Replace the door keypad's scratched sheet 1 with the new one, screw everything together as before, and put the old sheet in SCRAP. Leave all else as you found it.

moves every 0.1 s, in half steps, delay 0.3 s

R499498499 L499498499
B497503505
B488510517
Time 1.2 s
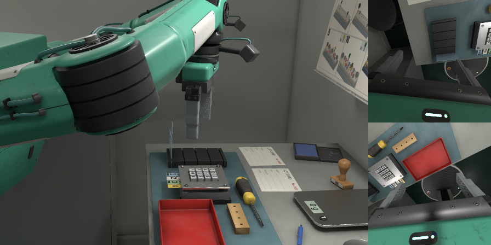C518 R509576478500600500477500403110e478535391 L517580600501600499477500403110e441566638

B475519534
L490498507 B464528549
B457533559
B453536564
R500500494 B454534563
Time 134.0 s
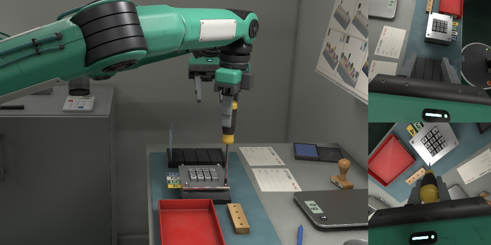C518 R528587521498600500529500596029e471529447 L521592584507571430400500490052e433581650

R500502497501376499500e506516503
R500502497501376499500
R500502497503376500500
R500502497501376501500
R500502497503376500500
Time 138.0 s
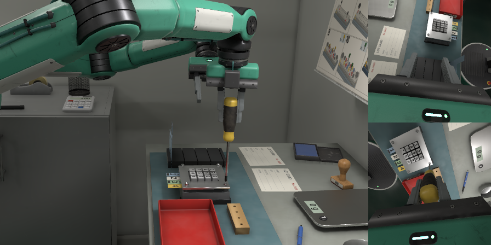C518 R528586521501600502599500488029e468521449 L521592584507571430400500490052e433581650

hold
R497502497500450500500
R497502497500402500500
R497502497501378501500e513530498
R498502496501376501500
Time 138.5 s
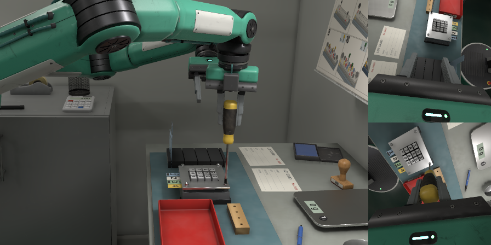C518 R528587521500600502600500497029e468522449 L521592584507571430400500490052e433581650

R497502497501376501500
R497502497501376501500
R497502497500376500500
R498502496500376500500
R498502496501376501500
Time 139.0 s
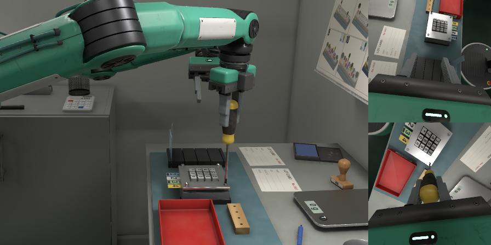C518 R528587521498600501549500587029e471529447 L521592584507571430400500490052e433581650

R498502496501376501500e507520504
R500502497501376501500
R500502497500376500500
R500502497500376500500
R500502497503376500500
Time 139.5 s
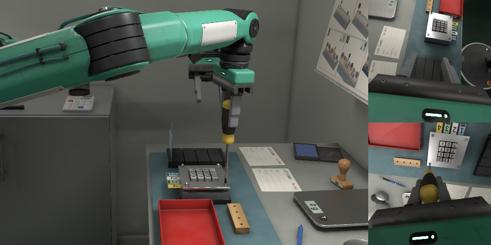C518 R528587520498600498444500583029e472533447 L521592584507571430400500490052e433581650

R500502497503376500500
R500502497503376500500e503510497
R500502497501376501500
R499502499501376501500
R499502499501376499500
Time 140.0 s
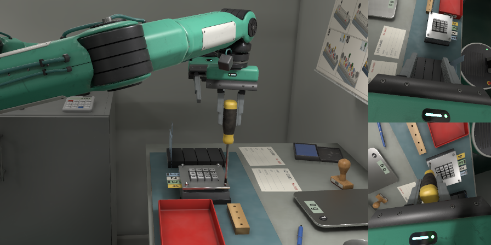C518 R528587520500600497400500498029e473537446 L521592584507571430400500490052e433581650

R499502499503376500500
R499502499501376501500
R500500500501384501500
R499492499501426501500
R499484499501478499500
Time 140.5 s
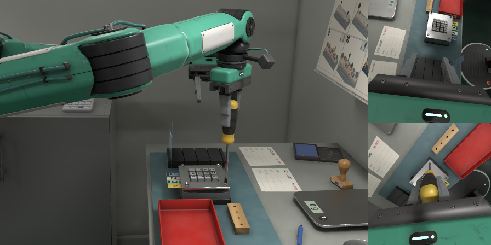C518 R528587520503600499467500406029e474540444 L521592584507571430400500490052e433581650

R497484497501542499500
R497492497500592500500e497486511
R497498497500616500500
R499496499499622499500
R497496497500622497500
